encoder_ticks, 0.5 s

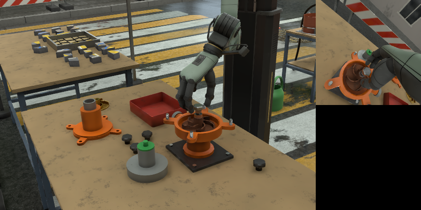R joints -30 19 97 -27 -90 42, 627 227 962, 0 0 -100, 95 -32 0, 50, tips 20 21 149, 31 92 150, 8 90 149, -13 48 80. Torso joints 734. Base. Camera 1483 852 1440, -67 -62 -41, -67 74 -5
1703,2264,3151,1740,1029,2530,50,20,21,149,31,92,150,8,90,149,-13,48,80,734,0,0,2048

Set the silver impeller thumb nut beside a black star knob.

1655,2380,2965,1607,839,2942,50,20,21,149,31,91,150,8,90,150,-14,49,79,734,0,0,2048
